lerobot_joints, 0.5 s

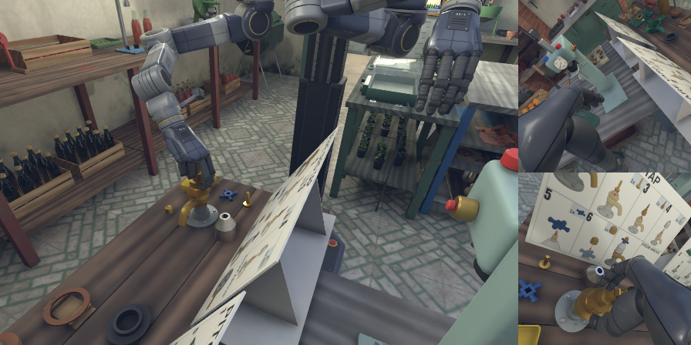R joints 44 76 -91 76 103 -58 -47, 543 -139 127, -1 0 -100, 32 95 -1, 45, tips 15 17 125, 23 77 125, 6 77 125, -10 41 60, -21 40 54. L joints -37 105 60 114 -79 -103 -75, 421 292 375, 0 0 -100, -100 0 0, 96, tips 15 12 123, 21 -106 124, 4 -106 125, -13 -107 122, -28 -104 102. Torso joints 615. Base. Camera 1022 224 546, -76 -32 -56, -41 91 4
{"right_j1.pos": 43.7, "right_j2.pos": 76.4, "right_j3.pos": -91.2, "right_j4.pos": 75.6, "right_j5.pos": 103.1, "right_j6.pos": -58.3, "right_j7.pos": -47.1, "right_grip.pos": 47, "right_thumb_x.pos": 14.9, "right_thumb_y.pos": 16.6, "right_thumb_z.pos": 124.6, "right_index_x.pos": 23.2, "right_index_y.pos": 77.3, "right_index_z.pos": 125.4, "right_middle_x.pos": 5.9, "right_middle_y.pos": 76.5, "right_middle_z.pos": 125.4, "right_ring_x.pos": -9.9, "right_ring_y.pos": 41.4, "right_ring_z.pos": 60.2, "right_little_x.pos": -21.5, "right_little_y.pos": 40.2, "right_little_z.pos": 54.3, "left_j1.pos": -36.5, "left_j2.pos": 104.5, "left_j3.pos": 60.3, "left_j4.pos": 114.5, "left_j5.pos": -78.8, "left_j6.pos": -103.3, "left_j7.pos": -75.4, "left_grip.pos": 100, "left_thumb_x.pos": 15.1, "left_thumb_y.pos": 12.0, "left_thumb_z.pos": 123.1, "left_index_x.pos": 21.1, "left_index_y.pos": -105.7, "left_index_z.pos": 124.2, "left_middle_x.pos": 4.0, "left_middle_y.pos": -106.2, "left_middle_z.pos": 125.3, "left_ring_x.pos": -12.5, "left_ring_y.pos": -106.9, "left_ring_z.pos": 121.5, "left_little_x.pos": -28.1, "left_little_y.pos": -104.4, "left_little_z.pos": 102.2, "t1.pos": 615.1, "forward.pos": 0.0, "left.pos": 0.0, "turn_left.pos": 0.0}

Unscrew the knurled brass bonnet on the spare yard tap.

{"right_j1.pos": 47.1, "right_j2.pos": 81.7, "right_j3.pos": -101.2, "right_j4.pos": 93.9, "right_j5.pos": 65.1, "right_j6.pos": -45.3, "right_j7.pos": 26.6, "right_grip.pos": 47, "right_thumb_x.pos": 15.0, "right_thumb_y.pos": 15.9, "right_thumb_z.pos": 124.6, "right_index_x.pos": 23.2, "right_index_y.pos": 76.6, "right_index_z.pos": 125.4, "right_middle_x.pos": 5.9, "right_middle_y.pos": 76.8, "right_middle_z.pos": 125.3, "right_ring_x.pos": -9.8, "right_ring_y.pos": 39.4, "right_ring_z.pos": 65.5, "right_little_x.pos": -21.5, "right_little_y.pos": 39.1, "right_little_z.pos": 58.3, "left_j1.pos": -36.5, "left_j2.pos": 104.5, "left_j3.pos": 60.4, "left_j4.pos": 114.4, "left_j5.pos": -78.7, "left_j6.pos": -103.2, "left_j7.pos": -75.3, "left_grip.pos": 100, "left_thumb_x.pos": 15.1, "left_thumb_y.pos": 12.0, "left_thumb_z.pos": 123.1, "left_index_x.pos": 21.1, "left_index_y.pos": -105.7, "left_index_z.pos": 124.2, "left_middle_x.pos": 4.0, "left_middle_y.pos": -106.2, "left_middle_z.pos": 125.3, "left_ring_x.pos": -12.5, "left_ring_y.pos": -106.9, "left_ring_z.pos": 121.5, "left_little_x.pos": -28.1, "left_little_y.pos": -104.4, "left_little_z.pos": 102.2, "t1.pos": 615.5, "forward.pos": -0.1, "left.pos": 0.0, "turn_left.pos": 0.0}
